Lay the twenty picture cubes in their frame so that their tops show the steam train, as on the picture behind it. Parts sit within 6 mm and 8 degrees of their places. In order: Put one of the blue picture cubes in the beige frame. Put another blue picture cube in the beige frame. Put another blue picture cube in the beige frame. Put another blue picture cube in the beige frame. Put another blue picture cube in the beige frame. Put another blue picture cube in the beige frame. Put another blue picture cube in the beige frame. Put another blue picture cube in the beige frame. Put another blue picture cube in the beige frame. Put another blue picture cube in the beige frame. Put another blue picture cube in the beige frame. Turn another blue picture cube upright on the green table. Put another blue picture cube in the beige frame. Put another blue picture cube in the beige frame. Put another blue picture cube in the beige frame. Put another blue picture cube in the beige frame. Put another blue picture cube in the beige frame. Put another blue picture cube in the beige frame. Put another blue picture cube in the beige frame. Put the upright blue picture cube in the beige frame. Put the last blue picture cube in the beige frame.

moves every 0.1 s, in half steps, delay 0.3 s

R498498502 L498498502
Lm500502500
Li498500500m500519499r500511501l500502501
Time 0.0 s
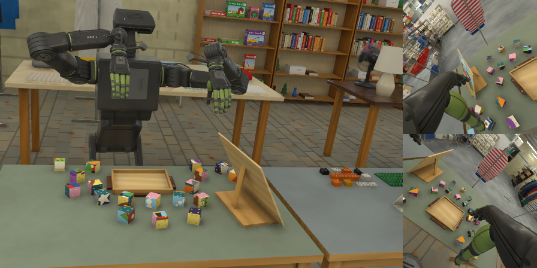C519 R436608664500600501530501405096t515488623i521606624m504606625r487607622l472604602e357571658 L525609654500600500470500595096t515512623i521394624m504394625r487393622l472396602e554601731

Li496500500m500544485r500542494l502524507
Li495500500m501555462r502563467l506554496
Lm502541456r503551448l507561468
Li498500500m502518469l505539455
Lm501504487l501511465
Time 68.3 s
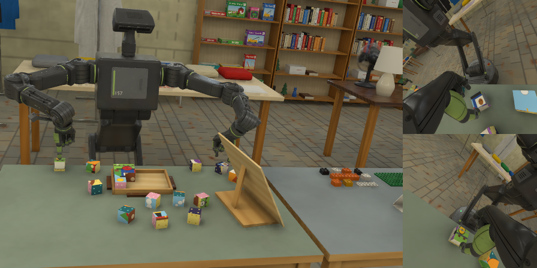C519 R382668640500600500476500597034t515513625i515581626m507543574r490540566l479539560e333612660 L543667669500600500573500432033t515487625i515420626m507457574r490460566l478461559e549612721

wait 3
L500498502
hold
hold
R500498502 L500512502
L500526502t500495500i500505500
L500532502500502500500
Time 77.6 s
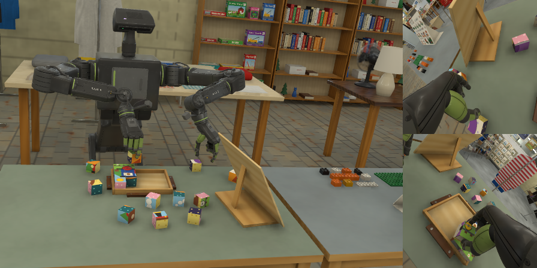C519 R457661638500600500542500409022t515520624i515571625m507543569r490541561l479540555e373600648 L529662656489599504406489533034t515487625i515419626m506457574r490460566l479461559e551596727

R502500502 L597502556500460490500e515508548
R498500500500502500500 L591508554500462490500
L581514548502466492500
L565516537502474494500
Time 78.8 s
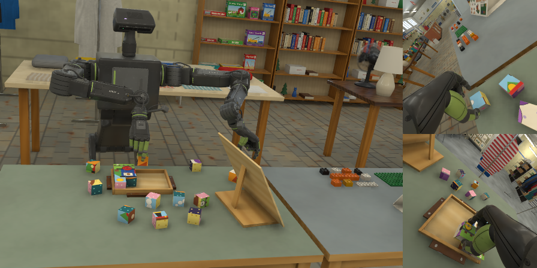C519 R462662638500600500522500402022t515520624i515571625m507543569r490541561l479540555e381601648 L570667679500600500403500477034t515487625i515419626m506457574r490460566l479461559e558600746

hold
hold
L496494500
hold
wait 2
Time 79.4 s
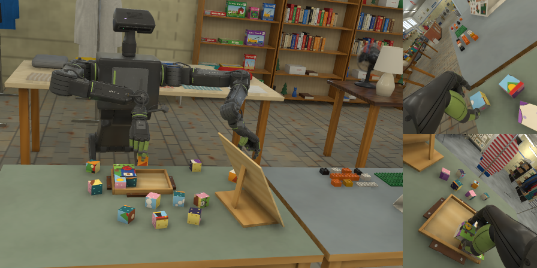C519 R462662638499600500522500402022t515520624i515571625m507543569r490541561l479540555e381601648 L570667679500600500403500477034t515487625i515419626m506457574r490460566l479461559e558600746

R496510504500500496500 L498510502500498500500
R494524506500498492500 L498522502t500495500i500505500
R494536502 L498528502500498500500
R496540502500500496500t501505500m500500499 L498526500500498500500t500495500i500505500
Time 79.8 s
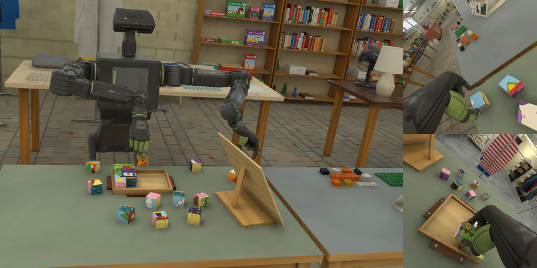C519 R462663638501600500522500402022t515520624i515571625m507543569r490541561l479540555e380601648 L570668678500600500403500477034t515487625i515419626m506457574r490460566l479461559e558600745

R494542504e500520500 L498520502t500496500i500506500
R490536506 L498510502t500496500i500506500
R488524506 L498504502t500496500i500506500
R488512506t500504499i500496499 Lt500499500
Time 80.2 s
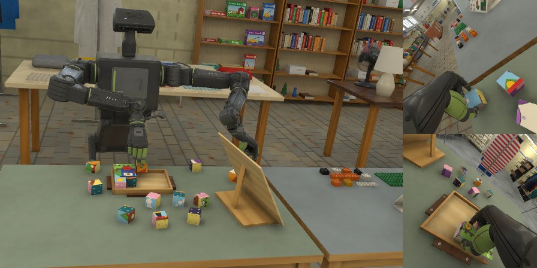C519 R461672639504600500522500403023t515520624i515571625m507543568r490541561l479540555e379607648 L570674678500600500403500475026t515482625i515425626m506457574r490460566l479461559e557602744

R492504504t500501500i500499500 Lt500496499i500505499m500500499r500500499l500500499
R496500502t500499500i500501500 L498496502m501500497r500500498l500500498
R496490502t500496500i500503500 L498488502t500494499i500507499r500500497l500500497
R496480502t500494500i500504500 L498478502m500500497r500500497e500490502
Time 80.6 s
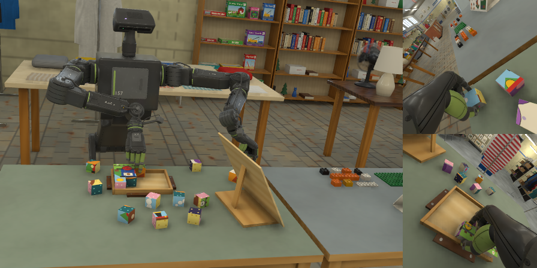C519 R459675640504600500522499403023t515520624i515572625m507543568r490541561l479540555e378609648 L570675679500600500403500475023t515480625i515428626m506457574r490460566l479461559e557603744

R498466502500500500500t500494500i500508500m500500503r500500502l500500502 L496464502i501506499m500500497r500499498l500499498e500486504
R496454500i500506500m500500504r500499503 L494452500r500499498e500482506
R484450494500498500500i500503500m499500505r500499504 L482448492500506498500
R468450483500494500500r500500502l500500502 L466446479500512500500
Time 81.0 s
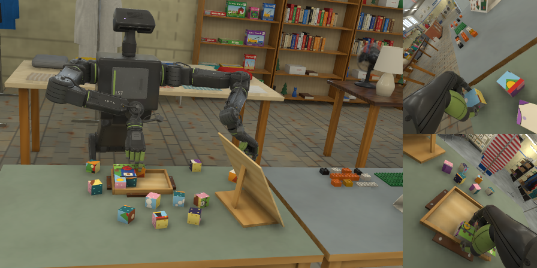C519 R459672640504600500522499403031t515515625i515577625m507543569r490541561l478540555e377607648 L570671679500600500403500475022t515480624i514429626m506457570r490460562l478460556e557601745

R445458469500490500500r500500502 L445456463500522500500
R427470459500488502500m500500501e416474510 L427466451500530500500
R411482450500486502500t500501500l500499501 L409480442500536500500e485484450
R403492446500484502500l501499501 L403492438500540500500e479480440
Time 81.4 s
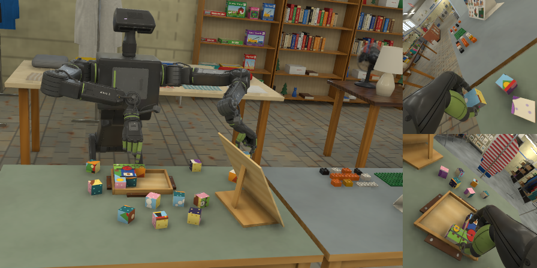C519 R453662636503600500526499404034t515513625i515580625m506543573r490540565l478540558e368601648 L563661674500600500401500484022t515480624i515429626m507457569r490459561l478460556e557597743

R401496444500482502500 L401496434500542500500
R401502446500482502500 L401500436500540500500
R401498444500484502500 L399498436500540500500
R401498444500484502500 L399498436500542502500e463496433
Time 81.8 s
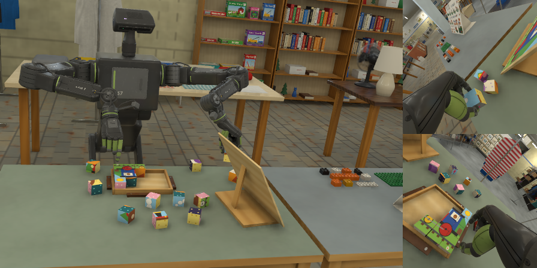C519 R433660624502600501538500407033t515513625i515580625m506543574r490540566l479539559e346599654 L543659661500600500401500514022t515480624i515429626m507457569r490459561l478460556e552594730

R401498444498482502500 L401498434498542502500e459492435
R403498446498482502500 L403498434498540500500e455492437
R409498450500484502500 L401498434498542500500
R421498454500486500500 L401498436500542502500
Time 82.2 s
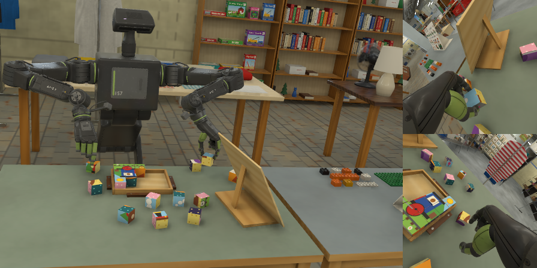C519 R412660612501600500549500413033t515513625i515580625m506543574r490540566l479539559e329600663 L522658646500600501410500543022t515480624i515429626m507457569r490459561l478460556e545593716

R445496467498490500500 L403498436500540502500
R464496481498494502500 L403498436498540502500e443500447
R482498492500496502500 L403498436498540502500
L403496436498542500500
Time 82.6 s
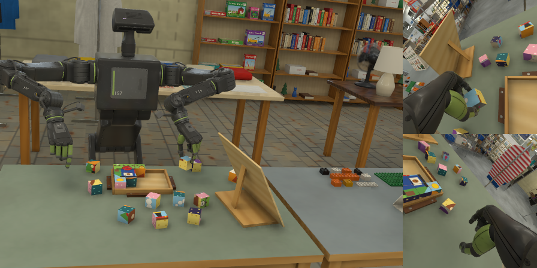C519 R395660602501600500558499418033t515514625i515580625m506543574r490540566l479539559e321602669 L500659631500600501427500569022t515480624i515429626m507457569r490459561l478460556e533594703

R500498502 L403498438498542500500
L403500438498540502500e433514459
L411502440498536502500e431512463
L423504448498532500500e437514471
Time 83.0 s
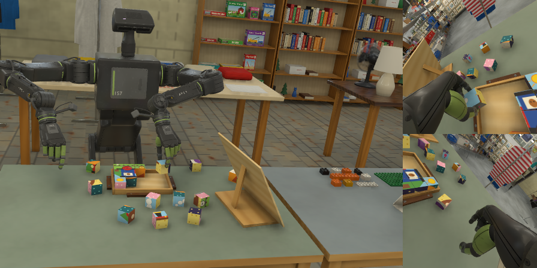C519 R392660600500600500559500419033t515514625i515580625m506543574r490540566l479539559e320602670 L478659617501600501452500588022t515480624i515429626m507457569r490459561l478460556e520595692

L443506463498526500500
L464504477498516502500
L486500490498508502500
L496498498
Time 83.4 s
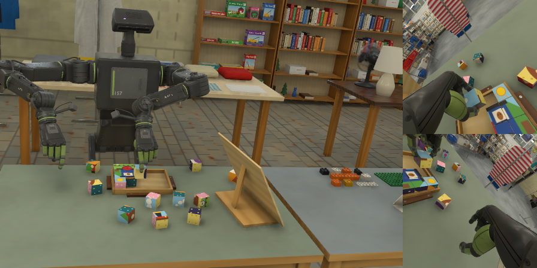C519 R392660600500600500559500419033t515514625i515580625m506543574r490540566l479539559e320602670 L461660605501600501475500597022t515480624i515429626m507457569r490459561l478460556e506598685

R502496502
hold
L502498502
hold
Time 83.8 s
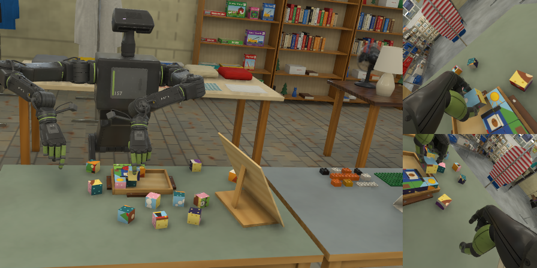C519 R392660600500600500559500419033t515514625i515580625m506543574r490540566l479539559e320602670 L458660604500600500478500598022t515480624i515429626m507457569r490459561l478460556e504599685

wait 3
L502498504
R502496504 L504498504
L506498504
hold
R502498502 Lt501494499i500505499l501500499
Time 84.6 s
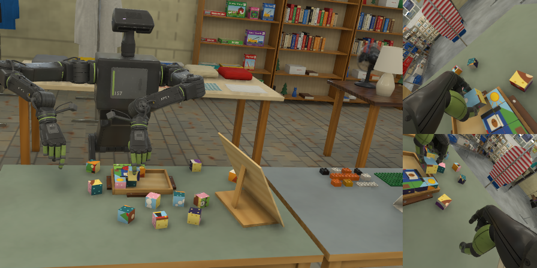C519 R392660600500600500559500419033t515514625i515580625m506543574r490540566l479539559e320602670 L459661604500600500478500598022t515480624i515429626m507457569r490459561l478460556e505600685

hold
L500498502506500500500
L500502498520500504500
L500508496528500507500
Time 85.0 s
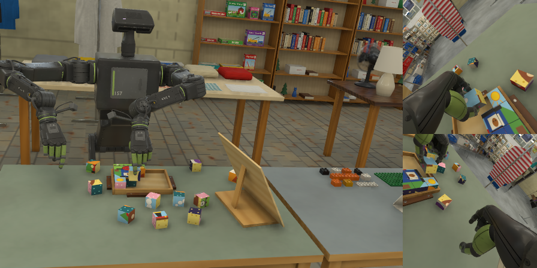C519 R392660600500600500559500419033t515514625i515580625m506543574r490540566l479539559e321602670 L459661604500600500478500598022t515480624i515429626m507457569r490459561l479460555e505600685

L500518500522500504500
L498526504510500502500
L498522508
L496518510
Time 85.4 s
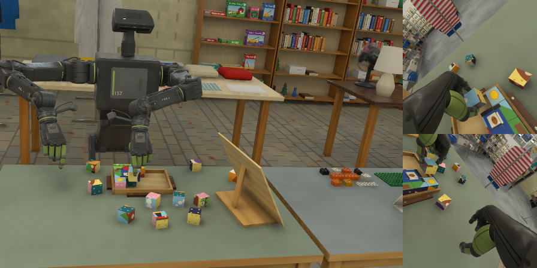C519 R392660600500600500559500419033t515514625i515580625m506543574r490540566l479539559e321602670 L459662603497599514478485597022t515480624i514429626m507457569r490459561l479460555e499603683

L496518508
L494520504
L494516502
L496508502t500497500i501504500
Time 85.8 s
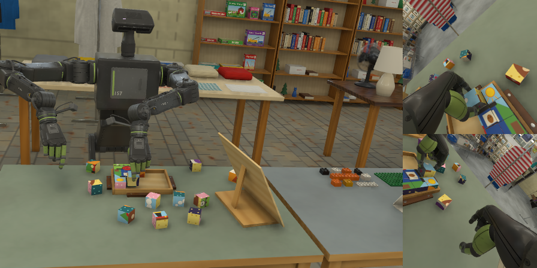C519 R392660600500600500559500419033t515514625i515580625m506543574r490540566l479539559e321602670 L458668605497599517478483596022t515480624i514429626m507457569r490459561l479460555e499605683

L500500502t500499500i500501500
L502494502t500502500i500499500
L502488502t500503500i500496500
R506498502498500502500 L506480506t500507500i500492500m500500501r500500501l500500501
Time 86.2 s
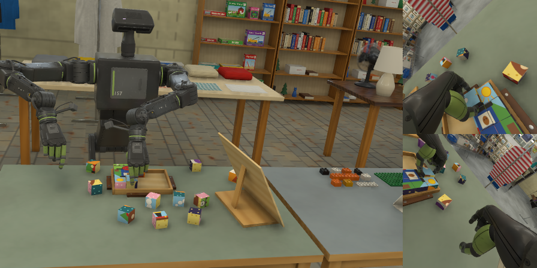C519 R392660600500600500559500419033t515514625i515580625m506543574r490540566l479539559e321602670 L457671605497599517478483596023t515480624i515428626m507457569r490459561l479460555e498607683

R520500504494500508500 L518472514i500492500m500500503r500500502l500500502e522480506
R542506505490502514500 L535468527t500503500m500500504r500501503l500501503e544472513
R568512505484504524500 L559468541500498500500i500499500m500500504r500501503e569470525
R588514506477504532500 L577472554498496500500r500500502l500501502e587476536
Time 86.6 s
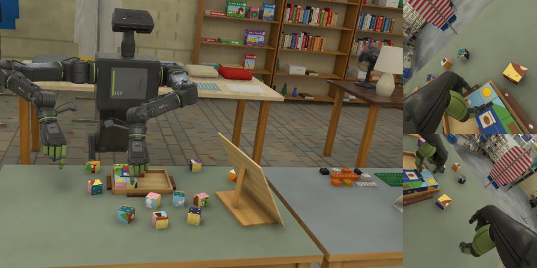C519 R393660600499600499559500419033t515514625i515580625m506543574r490540566l479539559e322602669 L457668605497599517478483596030t515485624i515423626m507457569r490459561l479460555e500604683

R602512506473506537500 L589484562r500500502e595482548
R608512506471506539500e635490435 L595492566498498500500l500500501e593488556
R602516506473506537500e645496447 L599498566498496500500e591494564
R588516506477506534500 L599496566498496500500e585494570
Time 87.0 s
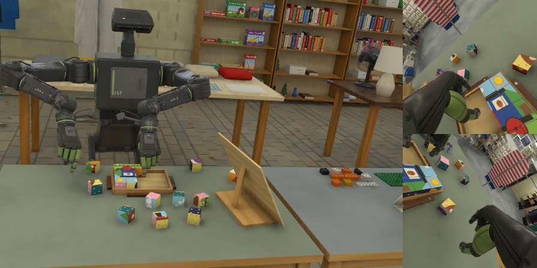C519 R408663600480597486557500418033t515514625i515580625m506543574r490540566l479539559e338600657 L471662614497599515477485596033t515487624i515420626m507457574r490460565l478461558e519599691

R560520505484504524500 L597498564498496500500e577498574
R538514503490502516500 L599498562498496498500e572498581
R516506502 L599498562498496498500e562500581
R506500502498500502500 L599496560498496498500e556502585
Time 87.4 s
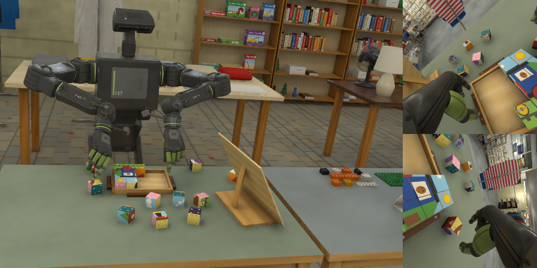C519 R427667601454584472553500415033t515514625i515580625m506543574r490540566l479539559e365600649 L492662628496599513474487596033t515487624i515420626m507457574r490460566l478461559e538597706

L601496556498496498500e548506585
L601498554498496500500e542512587
R498500500 L603498552496496500500e534508587
L605498548496494498500
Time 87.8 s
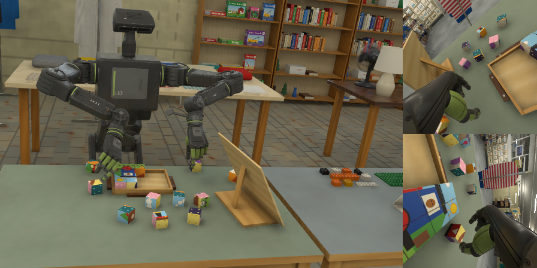C519 R431668601450581469552500415033t515514625i515580625m506543574r490540566l479539559e370601648 L512662639497599511471489595033t515487624i515420626m507457574r490460566l478461559e548597721

L607498544496494498500
L609498538496494498500
L609500530494494498500
L608504520494492496500
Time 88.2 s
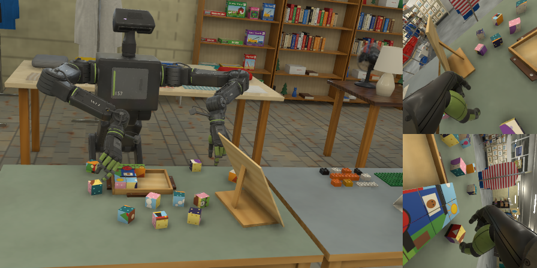C519 R431669601450581469552500415033t515514625i515580625m506543574r490540566l479539559e370601648 L534662650497600508468492594033t515487624i515420626m507457574r490460566l478461559e556599740

L600512504494492496500e502506514
L582516492494492496500e500504492
L558516485494494496500e498502484
L534512485496496498500
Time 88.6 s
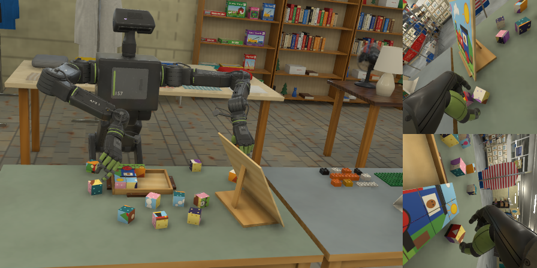C519 R431669601450581469552500415033t515514625i515580625m506543574r490540566l479539559e370601648 L562663657498600503462496593033t515487624i515420626m507457574r490460566l478461559e559603753

L514502490
L502498498
hold
hold
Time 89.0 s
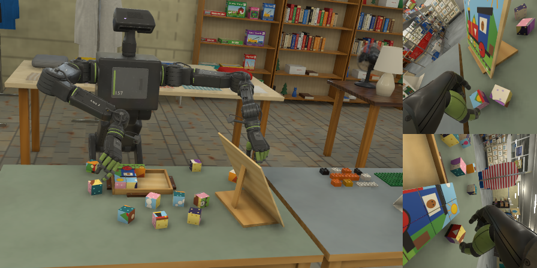C519 R431669601450581469552500415033t515514625i515580625m506543574r491540566l479539559e370601648 L573667654499600500459499591033t515487624i515420626m507457574r490460566l478461559e558603750

L498498500
hold
R498498502
hold
hold
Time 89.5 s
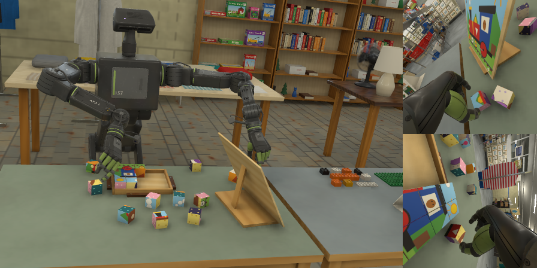C519 R431669601450581469552500415033t515514625i515580625m506543574r490540566l479539559e370601648 L574667653500600500459500591033t515487624i515420626m507457574r490460566l478461559e558603750

hold
R496498500 L496496502
R494498500 L494496500
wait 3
R496514500
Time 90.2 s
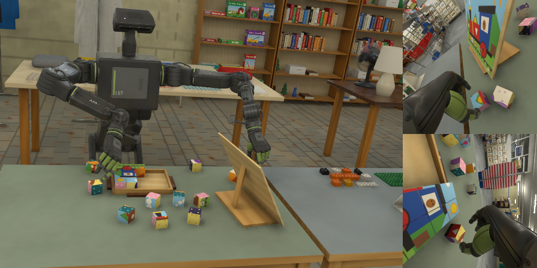C519 R430669601450581469552500415033t515514625i515580625m506543574r490540566l479539559e370601648 L573667653500600500459500591033t515487624i515420626m507457574r490460566l478461559e558603750

R496532500t500505500i500495500
R496544502
R496542502t500505500i500495500
R496532502t500504500i500495500
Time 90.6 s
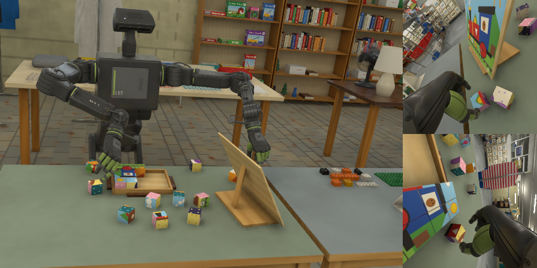C519 R430671600450581469552500415033t515514625i515580625m506543574r490540566l479539559e370603648 L573667653500600500459500591033t515487624i515420626m507457574r490460566l478461559e558603750

R496518502t500504500i500495500
R498506502t500504500i500495500
Rt500501500i500498500
Rt500503499i501496499m500500499r500501499l500500499
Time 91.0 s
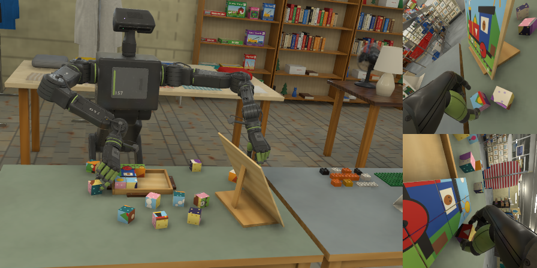C519 R430679600450581469552500415024t515519625i515574626m506543574r490540566l479539559e371607648 L573667653500600500459500591033t515487624i515420626m507457574r490460566l478461559e558603750

R496498500500500498500m500500498r500501498l500500498
R492492498508500486500t500504499i500495499m500500497
R486484494519500470500r499500498l500500498
R474476487531500451500e412488512
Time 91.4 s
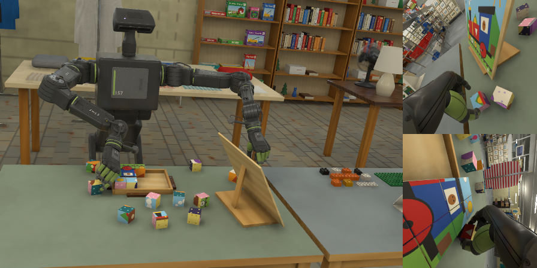C519 R430680600450581469552500415023t515520625i515572625m506543573r491540565l479540559e371608648 L573667653500600500459500591033t515487624i515420626m507457574r490460566l478461559e558603750

R466474483541500435500m500500499r500500498
R464478481545500427500
R464484479548500423500e411544534
R466494479541500431500
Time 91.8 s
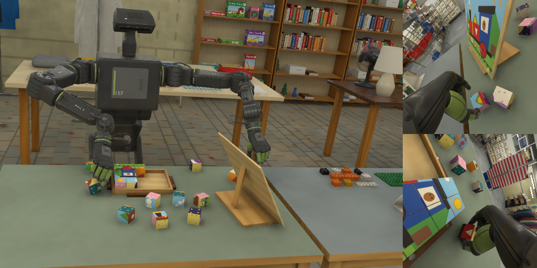C519 R427676599481598489552501415023t515520624i515572625m506543571r490540563l479540556e353606651 L573667653500600500459500591033t515487624i515420626m507457574r490460566l478461559e558603750

R470502481531500445500
R474504485519500466500
R478504488
R482506490498500502500
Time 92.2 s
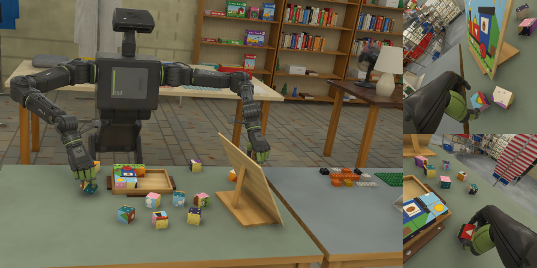C519 R422675595529594519553500415023t515520624i515572625m506543570r490541562l479540556e339615658 L573667653500600500459500591033t515487624i515420626m507457574r490460566l478461559e558603750

R482508492492500512500
R488504498481500532500
R500498504471500547500
R506498506467500553500
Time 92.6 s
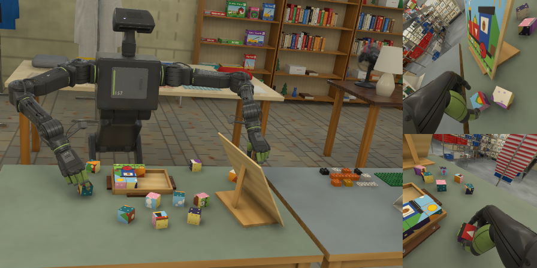C519 R418676593531593519552500415023t515520624i515571625m506543570r490541562l479540556e338617658 L573667653500600500459500591033t515487624i515420626m507457574r490460566l478461559e558603750

R504496504467500551500
R502488502477500534500
R498478500
R496464500e500478498
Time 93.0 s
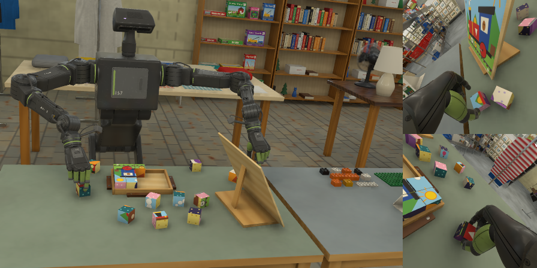C519 R417677593495600497553500415022t515520624i515571625m506543570r490541562l479540556e343610655 L573667653500600500459500591033t515487624i515420626m507457574r490460566l478461559e558603750

R498452502
R512444510502492498500
R528444521502480498500
R545456535504466496500
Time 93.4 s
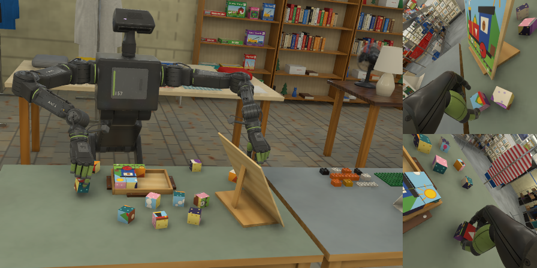C519 R417670592490599493553500415023t515520624i515572625m506543570r490541562l479540556e343606655 L573667653500600500459500591033t515487624i515420626m507457574r490460566l478461559e558604750

R563468547504456496500
R575482558506446496500
R583492562508440494500e534504487
R587500564508440494500e542510485
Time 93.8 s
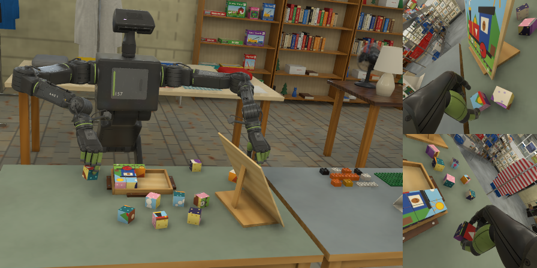C519 R426661599493600493571500429023t515520624i515572625m506543570r490541562l479540556e344603654 L573667653500600500459500591033t515487624i515420626m507457574r490460566l478461559e558604750

R587500564508440496500e554518481
R587500564508438498500e568522481
R587500564508438498500e578528484
R579504560508442498500e580526488
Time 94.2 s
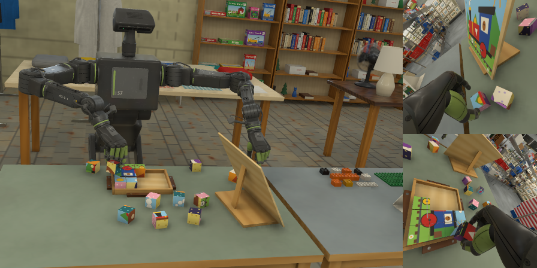C519 R443660611498600497592500462023t515520624i515572625m506543570r490541562l479540556e350604652 L573667653500600500459500591033t515487624i515420626m507457574r490460566l478461559e558603750

R567508551508450498500
R551506539506462500500
R533504527504476500500
R514502514502488500500
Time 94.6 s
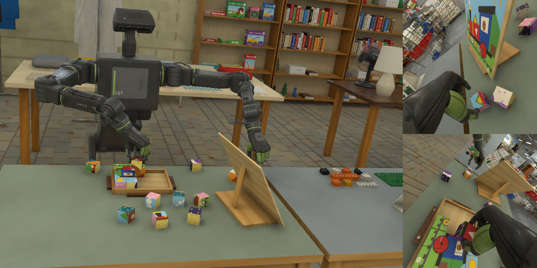C519 R463661626499600503600500510023t515520624i515572625m506543570r490541562l479540556e370610648 L573667653500600500459500591033t515487624i515420626m507457574r490460566l478461559e558603750

hold
R498498502
hold
hold
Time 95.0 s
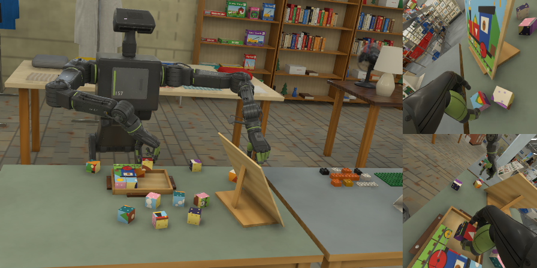C519 R468662629499600505598500521023t515520624i515572625m506543570r490541562l479540556e376612648 L573667653500600500459500591033t515487624i515420626m507457574r490460566l478461559e558603750

hold
R498510502498496500500t500506500m500501499 L498510502500496500500
R498522504498494500500i501495499l500500499 L498522502t500495500i501506500
R498534502500496500500r500501499 L498530502500496498500
R498538502m500500499 L498528502t500495500i500506500
R498540506 L496520500t500496500i500507500
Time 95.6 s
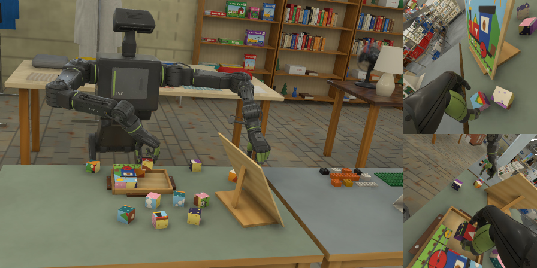C519 R468664630499600505597500523023t515520625i515572625m506544570r490541562l479540556e377614648 L573669653500600500457500590033t515486624i515420626m507457574r490460566l478461559e558604749

R496536508e502514502 L498512502t500496500i500507500
R496526510 Lt500496500i500507500
R496512508t500504499i500496500 Li500505498
R498504506500498502500t500501500i500499500 Lt500496499i500505498m500500498r500499498l501500498
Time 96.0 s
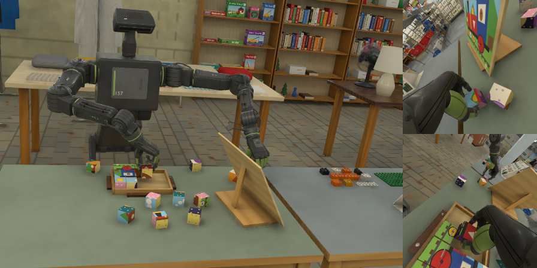C519 R468672630498600505597500524023t515520625i515572625m506544569r490541561l478540555e377618649 L573675653500600500456500590024t515481625i515428626m507457574r490460566l478461559e558606748

R498500502498498508500t500499500i500501500 L498498502m500500497r500500497
R502492498494500520500t500496500i500503500 L498490502m500500497l501500497
R504486496491502530500t500495500i500505500 L498478502m500500497r500500497
R504486498491500534500t500493500i500507500m500500503r500500502l500500502 L498462500
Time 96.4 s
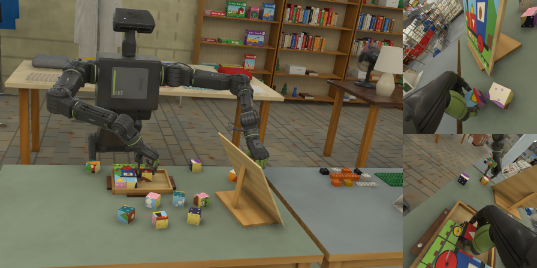C519 R468675631497600505597502525023t514520625i515572625m506544568r490542561l478540555e378618649 L573675653500600500456500590023t515481625i515430625m507457573r490460565l479461558e558605748

R498488496491500534500t500495500i500505500m500500504r500499503 L494450500
R484490496494500522500t500498500m500500504l501499502 L480444502500506500500
R474494495t501500500m500500503r500499503l500500502 L462444503500516500500m500499499r500499499l500499499
R470498495l500500502 L436454503500526500500
